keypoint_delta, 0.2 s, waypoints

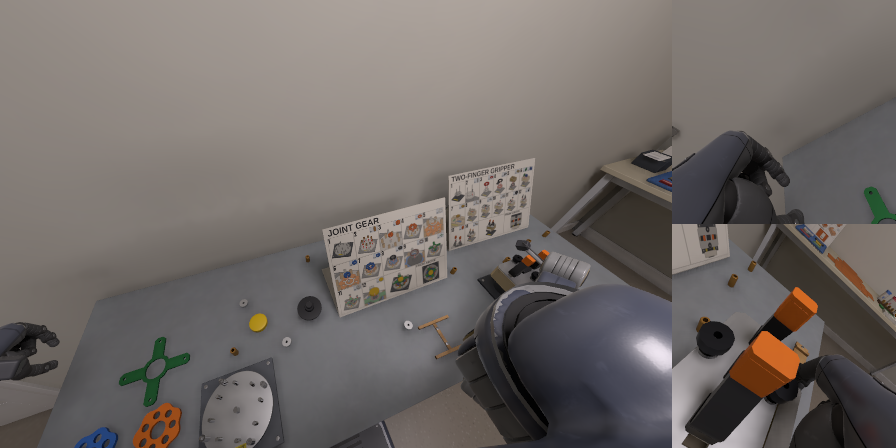R 616 635 325, 2 100 -1, 94 -2 33, 85, tips 15 -4 125, 23 96 127, 6 95 125, -10 43 56, -22 42 51. L -539 476 120, -8 99 15, 50 17 -85, 14, tips 15 -26 124, 15 -68 125, 7 -43 74, -10 -40 66, -22 -39 59. Base. Head -20 46. Camera 727, 0 72 70, 100 0 0

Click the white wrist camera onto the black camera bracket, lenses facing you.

R500516499509498503482502492t502547497i499481502m500476497r500499500l501500500 L502499501502501496497499504t500500500i500500500m500500500r500500500l500500500 B500500500
